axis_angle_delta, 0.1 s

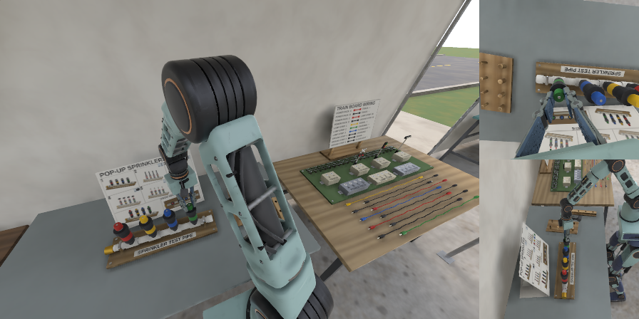R 462 168 182, 1 1 -100, -34 94 1, 24. Base. Camera -1 105 755, 74 -27 -62, -34 -94 0

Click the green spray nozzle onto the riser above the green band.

position: -0.1 -0.1 -0.3; rotation: -0.35 0.94 0.05 0.5; gripper: 1.5
base: 0.0 0.0 0.0
